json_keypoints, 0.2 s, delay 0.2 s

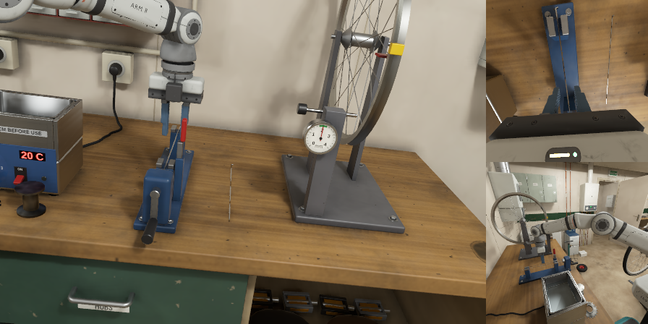R 629 -462 1032, -1 -1 -100, -3 -100 1, 28. Camera -303 -563 1380, 92 -6 -40, -1 -99 13
{"arm": {"points": [629.5, -460.6, 1152.1, 629.5, -437.9, 1031.8, 628.0, -485.7, 1032.3]}}

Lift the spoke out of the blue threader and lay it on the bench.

{"arm": {"points": [629.3, -460.9, 1148.5, 628.5, -438.1, 1028.3, 628.4, -486.0, 1028.7]}}
